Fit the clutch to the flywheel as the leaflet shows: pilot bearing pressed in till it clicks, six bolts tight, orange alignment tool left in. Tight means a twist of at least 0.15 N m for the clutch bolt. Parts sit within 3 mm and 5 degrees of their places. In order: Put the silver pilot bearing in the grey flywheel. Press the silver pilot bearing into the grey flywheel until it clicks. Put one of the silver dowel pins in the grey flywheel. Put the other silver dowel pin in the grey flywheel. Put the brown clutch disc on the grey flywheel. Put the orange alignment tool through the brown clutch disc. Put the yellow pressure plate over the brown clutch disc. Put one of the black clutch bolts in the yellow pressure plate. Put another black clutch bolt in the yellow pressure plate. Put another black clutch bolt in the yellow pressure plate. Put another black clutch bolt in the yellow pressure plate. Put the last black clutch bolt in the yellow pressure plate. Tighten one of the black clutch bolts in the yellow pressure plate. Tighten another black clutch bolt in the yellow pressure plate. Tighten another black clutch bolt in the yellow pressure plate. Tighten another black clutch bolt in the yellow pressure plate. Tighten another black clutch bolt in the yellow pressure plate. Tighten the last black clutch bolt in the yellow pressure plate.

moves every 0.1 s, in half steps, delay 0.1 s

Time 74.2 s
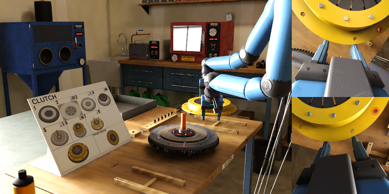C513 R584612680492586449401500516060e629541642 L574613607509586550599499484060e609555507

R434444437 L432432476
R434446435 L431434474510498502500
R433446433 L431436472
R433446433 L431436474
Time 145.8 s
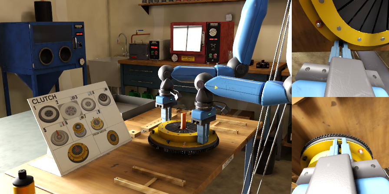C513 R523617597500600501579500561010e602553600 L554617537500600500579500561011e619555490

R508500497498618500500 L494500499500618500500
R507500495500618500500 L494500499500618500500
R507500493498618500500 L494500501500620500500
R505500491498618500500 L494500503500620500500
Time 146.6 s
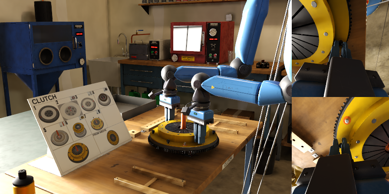C513 R526617597501600501548500412010e605554600 L551617537500600500548500412011e617555492

R492500499498454502500 L506500497500454500500
R490500502498406502500 L507500495500406498500
R492500503500384500500 L505498495502384500500
R492498503500382500500 L506498497500382500500
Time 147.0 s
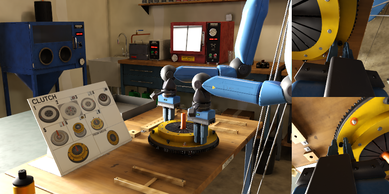C513 R525617597500600500581500441017e605554600 L552617536500600500581500441018e618555492

R492498501500382500500 L508500499500382500500
R492500501500382500500 L508500501500382500500
R492500499500382500500 L508500501500382500500
R493498497500382500500 L507498503500382500500
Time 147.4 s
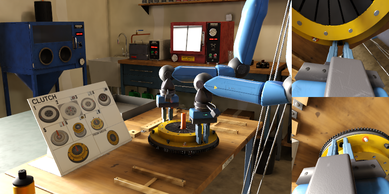C513 R523617597500600500597500526017e603554600 L553617536500600500597500526018e619555491

R493498495500382500500 L507500505500382500500
R495500493500382500500 L505500505502382500500
R497500492500380500500 L503500508502382500500
R499500492500382500500 L503500508500382498500
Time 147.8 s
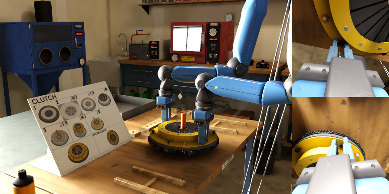C513 R522617596500600500540500592017e602553600 L554617537500600500540500592018e620555490

R501500492500382500500 L501500508500382498500
R503500493500390500482 L499498508500390500482
R501500496500432500500 L499498504500432500500
R500500498500484500500 L500500500500484500500
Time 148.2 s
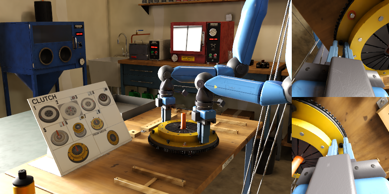C513 R522617595500600500460500592017e602553599 L555617539500600500460500592018e619555491

R498500502500546500500 L501502496500546500500
R499500506500594500500 L501500494500594500500
R501500508500616500500 L501500492500614500500
R503500508500618500500 L499500492500618500500
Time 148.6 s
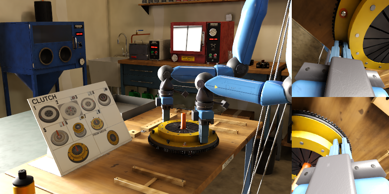C513 R522617596500600500502500600010e602553600 L555617538500600500502500600011e619555491

R505500505500618498500 L497500492500618500500
R505500505500618498500 L497500492500618500500
R507500503500618500500 L495500495500618500500
R506500501500618500500 L493500497500618500500
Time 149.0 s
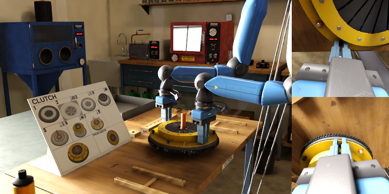C513 R522617597500600500572500569010e602553600 L554617537500600500572500569011e619555491

R508500499500618500500 L494500499500620500500
R508500497500618502500 L494500501500620500500
R505500495498618502500 L494500503500618500500
R505500493498618502500 L494500503502618500500
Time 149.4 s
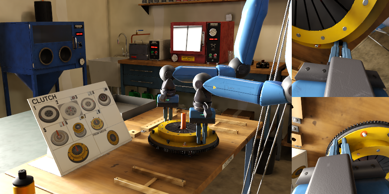C513 R525617598501600501597500476010e604554600 L552617536500600499597500476011e618555491

R503500491498618502500 L497500505502618500500
R500500490500610502510 L497500507500610500510
R499500492500568502507 L501500504500568500507
R495500497498524502500 L502500502500524498500
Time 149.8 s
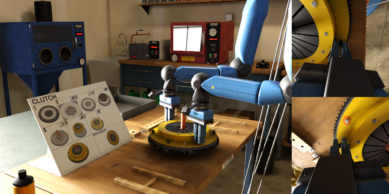C513 R526617597501600501548500412010e605554600 L551617537499600500548500413011e617555492

R495500497
hold
R502498500500498500500
hold
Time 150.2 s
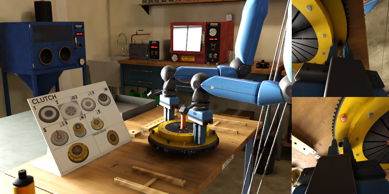C513 R525617596500600500544500410017e605554600 L551617537500600500544500410018e617555492

hold
hold
R496500503500450500500 L502500498500450500500
R495500505500402500500 L505500495500400500500
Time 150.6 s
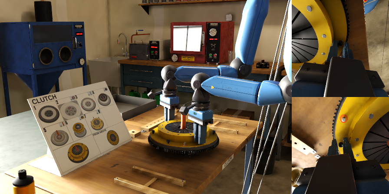C513 R526617596500600500549500413017e606554600 L551617537500600500549500413018e617555492

R495498505500384500500 L507500495500384500500
R494498503500382500500 L507500495500384500500
R492500501500382500500 L508498497500382500500
R492500501500382500500 L508498501500382500500
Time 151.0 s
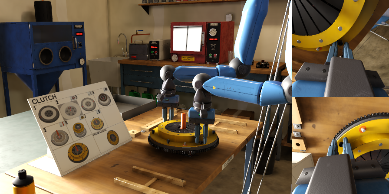C513 R524617597500600500596500471017e604554600 L552617536500600500596500471018e618555491

R492500499500382500500 L509500503500382500500
R493500497500382500500 L507500503500382500500
R495498495500382500500 L505500505500382500500
R495498493500382500500 L505500507500382500500
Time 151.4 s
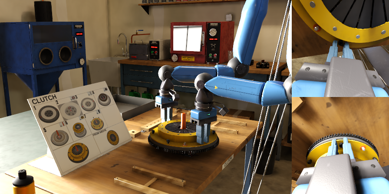C513 R523617597500600500583500556017e603553600 L554617536500600500583500556018e619555491

R497500492500382500500 L505500507500382500500
R499500492500382500500 L503500508500382500500
R501500492500382500500 L499500508500382500500
R501500494500390500482 L499498506502390500482
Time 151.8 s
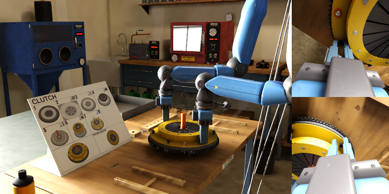C513 R522617595500600500496500600017e602553600 L555617538500600500496500600018e619555491

R501500496500432500500 L499498504502432500500
R502500498500484500500 L500500500500484500500
R500500502500546500500 L501500496500546500500
R499500506500594500500 L503500491500594500500
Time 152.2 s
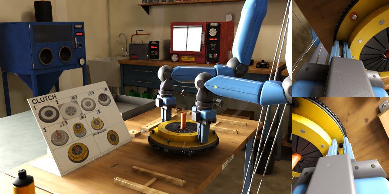C513 R522617595500600500462500593012e602553599 L555617539500600500463500593011e619555491

R501500508500614500500 L501500492500614500500
R501500508500618500500 L501500492498618500500
R503500506500618500500 L499500492498618500500
R505500505500618500500 L497500492500618500500
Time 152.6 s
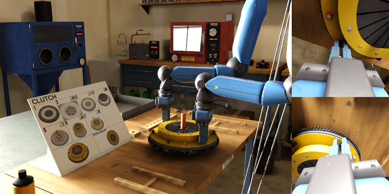C513 R522617597500600500545500589010e602553600 L554617537500600500545500589011e619555490

R507500503500618500500 L495500495500618500500
R506500501500618500500 L493500497500618500500
R508500499500618500500 L494500499500618500500
R508500497498618500500 L494500499500620500500
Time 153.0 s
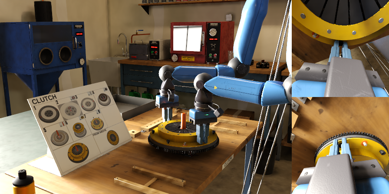C513 R523617598500600501595500531010e603553600 L553617536500600500595500532011e619555491

R505500495498618500500 L494500501500620500500
R505500493500618502500 L494500503500618500500
R503500491500618502500 L497500505500618500500
R500500490498610502510 L497500505500610500510
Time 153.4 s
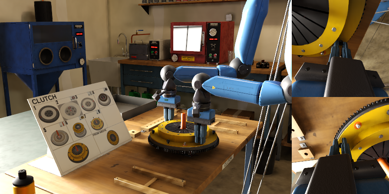C513 R526617597501600501577500436010e605554600 L551617537500600500577500436011e618555492

R499500492498568502507 L501500504500568500507
R495500497500516502500 L502500500500516500500
R494498499500454500500 L506500497500454498500
R490498502498406500500 L507500495500406498500
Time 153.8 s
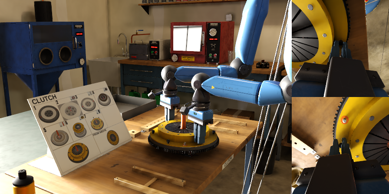C513 R526617597500600501550500414014e606554600 L551617537499600500551500414013e617555492

R493500505498386500500 L505500495500386500500
R493500505500382502500 L508500497500382500500
R492500501500380502500 L508498499500382500500
R494500499500380500500 L508498501500382500500
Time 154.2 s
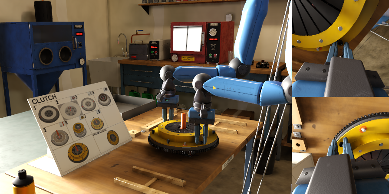C513 R524617597500600500596500470017e604554600 L552617536500600500596500471018e618555491

R494498499500382500500 L508500501500382500500
R491498497500382500500 L509500503500380500500
R493500495500382500500 L507500505500382500500
R495500493500382500500 L505500505500382500500
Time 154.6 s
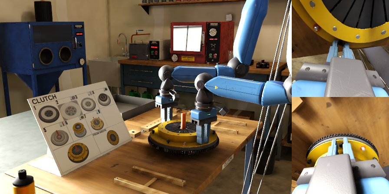C513 R522617597500600500575500566017e603553600 L554617537500600500575500566018e619555491

R497500492500382500500 L503500508500382500500
R499500492500382500500 L501500508502382500500
R501500494500382500500 L499500508502382500500
R501498494500390500482 L499498508500390500482
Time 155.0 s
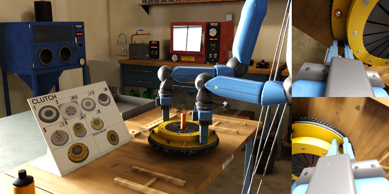C513 R522617595500600500496500600017e602553600 L555617538500600500496500600018e619555491

R501498496500432500500 L499498504500432500500
R502500498 L500500500500476500500
hold
hold
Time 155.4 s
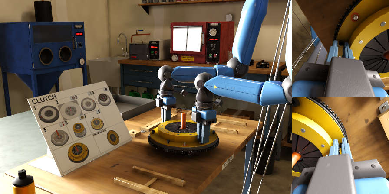C513 R522617594500600500456500590011e602553599 L555617539500600500456500590014e618555491

hold
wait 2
R501500504500548500500 L501500496500550500500
R499502506500598500500 L503500491500600500500
R501502508500618500500 L501500492500616500500
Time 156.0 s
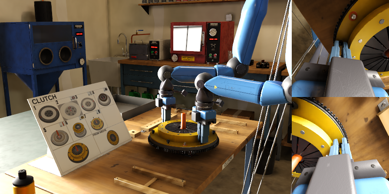C513 R522617595500600500460500592010e602553599 L554617539500600500460500592011e619555491

R503502508500620500500 L501500492498616500500
R505502505500618498500 L499500492498618500500
R507502505500618498500 L497500492500618500500
R507500503500620500500 L495500495500620500500
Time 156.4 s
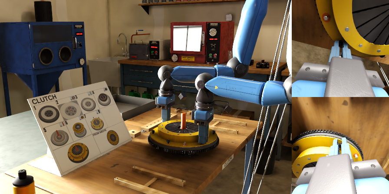C513 R522617597500600500554500584010e602553600 L554617537500600500555500584011e619555490

R508500501500620500500 L495500497500620500500
R508500499500620500500 L493500497500618500500
R508500497498620500500 L494500499500618500500
R505500493498618502500 L494500501500618500500
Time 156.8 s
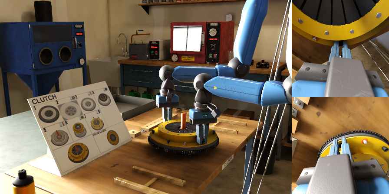C513 R524617598500600501600500509010e604554600 L553617536500600500600500509011e619555491

R505500491500618502500 L494500503500618500500
R503500491500620500500 L497500505500618500500
R500500490498612500510 L497500505500610500510
R499500492498570502507 L501500504500570500507
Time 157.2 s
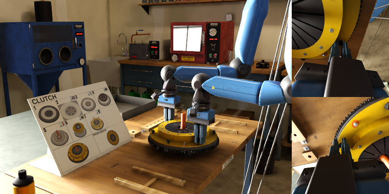C513 R526617597501600501570500428010e605554600 L551617537500600500570500428011e617555492

R495500497498516502500 L502500500500516500500
R492500499498454502500 L506500497500454498500
R492500503500406502500 L505498495500406500500
R495500505500386500500 L505498495500386500500
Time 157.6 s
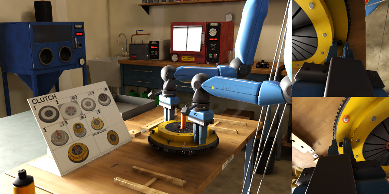C513 R525617596500600500558500419017e605554600 L551617537500600500558500419018e617555492

R495498505500382500500 L508500497500382500500
R492498501500382500500 L508500499500382500500
R492500499500382500500 L508500501500382500500
R491500497500382500500 L509500503500382500500
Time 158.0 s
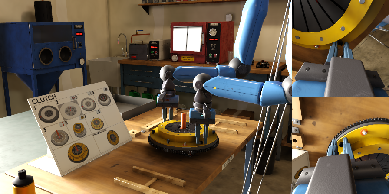C513 R524617597500600500600500493017e604554600 L553617536500600500600500493018e619555491

R493498497500382500500 L507500503500382500500
R495498495500382500500 L505498503500382500500
R495500495500382500500 L505498505500382500500
R497500492500382500500 L505500507500382500500
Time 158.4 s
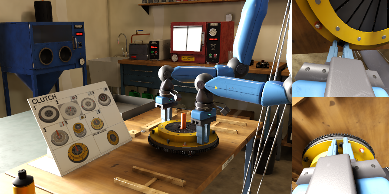C513 R522617597500600500568500573017e602553600 L554617537500600500568500573018e619555491

R499500492500382500500 L503500508502382500500
R501500492500382500500 L499500508502382500500
R501500494500390500482 L499500508500390500482
R501500496500432500500 L499500506500432500500
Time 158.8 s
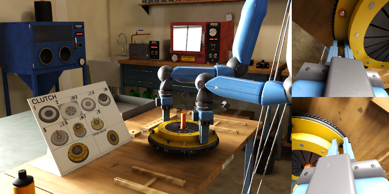C513 R522617595500600500485500599017e602553599 L555617538500600500485500599018e619555491

R500500498500484500500 L500500500500484500500
R500500502500546500500 L501500496500546500500
R499500506500594500500 L503500491500594500500
R501500508500614500500 L501500492500614500500
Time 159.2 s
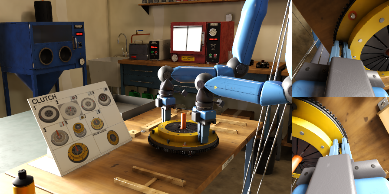C513 R522617595500600500470500596011e602553599 L555617539500600500471500596011e619555491

R503500508500618500500 L499500492500618500500
R505500505500620500500 L497500492500618500500
R505500505500618500500 L495500493500618500500
R507500503498618500500 L495500495500618500500
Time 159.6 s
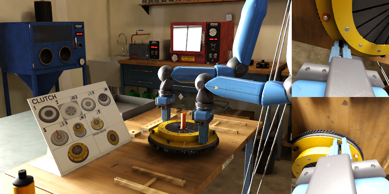C513 R522617597500600500555500583010e602553600 L554617537500600500555500584011e619555490

R506500501498618500500 L493500497500618500500
R508500499498618500500 L494500499500618500500
R508500497500618500500 L494500501500618500500
R505500495500618500500 L494500503500618500500
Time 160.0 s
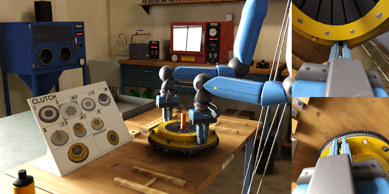C513 R524618598500600500600500509010e604554600 L553617536500600500600500510011e619555491

R505500493498618500500 L495500505500620500500
R503500491498618502500 L497500505500620500500
R500500490500610502510 L497500507502610500510
R499500492500568502507 L501500504500568498507
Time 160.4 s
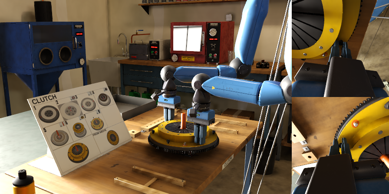C513 R526618597501600500569500428010e605554600 L551617537499600500569500428011e617555492

L502498502500524498500
R495498497498502502500
hold
hold
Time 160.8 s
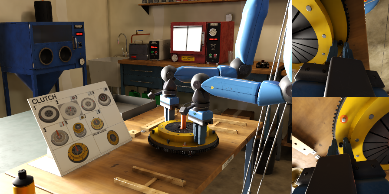C513 R526617596500600500545500410017e605554600 L551617537500600500544500410018e617555492

hold
hold
hold
R500500500
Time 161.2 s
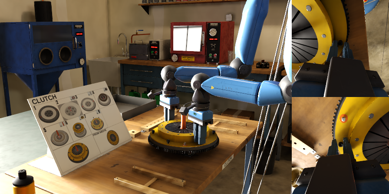C513 R526617596500600500545500411017e605554600 L551617537500600500545500411018e617555492

hold
hold
R498500502500452500500 L504500497500450500500
R495500505500402500500 L505500495500402500500
R493500505500384500500 L507500495500384500500
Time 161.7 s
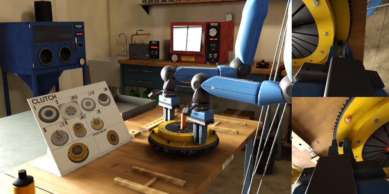C513 R525618597500600500566500425017e605554600 L551617537500600500566500425018e617555492

R495500505500382500500 L508500497500382500500
R494498503500382500500 L508500499500382500500
R492498499500382500500 L508500499500382500500
R491500497500382500500 L508500501500382500500
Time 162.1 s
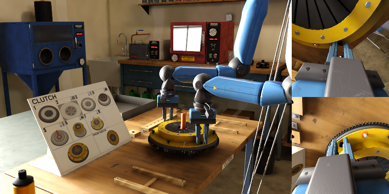C513 R524617597500600500600500504017e604554600 L553617536500600500600500504018e619555491

R493500497500382500500 L507500503500382500500
R493498495500382500500 L505498505500382500500
R495500493500382500500 L505498507500382500500
R497500492500382500500 L505500507500382500500
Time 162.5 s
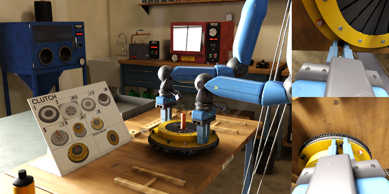C513 R522617596500600500559500580017e602553600 L554617537500600500559500581018e619555490

R499500494500382500500 L503500508500382500500
R501500494500382500500 L499500508500382500500
R503500491500390500482 L499500506502390500482
R501500494500432500500 L499500504502432500500
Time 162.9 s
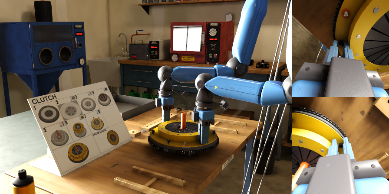C513 R522618595500600500475500597017e602553600 L555617539500600500475500597018e619555491

R500500498500484500500 L500500500500484500500
R499498504500540500500 L501500496500540500500
R499498506500584500500 L503500493500584500500
R501498506500602500500 L501500492500602500500
